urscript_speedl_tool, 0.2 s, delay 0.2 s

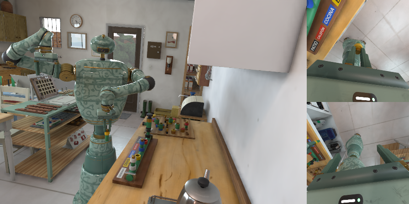R -600 177 1097, 0 100 0, -99 0 16, 110. L -231 461 1022, 1 100 1, -95 1 -31, 16. Base. Camera 619, 2 26 97, 100 -8 0

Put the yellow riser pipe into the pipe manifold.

speedl(in_tool([0.000, 0.000, 0.000, 0.00, 0.00, 0.00]), a=5) # right
rq_move(0) # right
speedl(in_tool([0.000, 0.000, 0.000, 0.00, 0.00, 0.00]), a=5) # left
rq_move(254) # left
set_base([0.077, -0.047, 0.20])
